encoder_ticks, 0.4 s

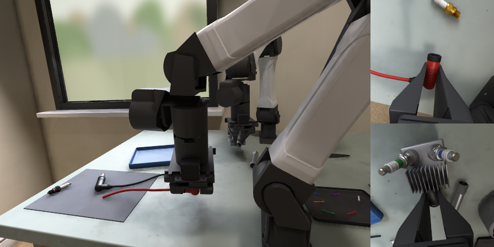R joints 71 8 114 59 89 -35, 165 -67 44, -2 -1 -100, -96 -26 2, 16. L joints -2 -27 145 60 78 103, 228 229 49, 6 -20 -98, -97 -25 -1, 19. Camera 108 594 263, 34 -91 -22, -94 -34 -5
2851,2134,3349,2719,3060,1653,16,2026,1737,3695,2725,2938,3215,19

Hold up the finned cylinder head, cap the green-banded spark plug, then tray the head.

2734,2106,3266,2798,2996,1798,6,2150,1655,3641,2742,3035,3062,9
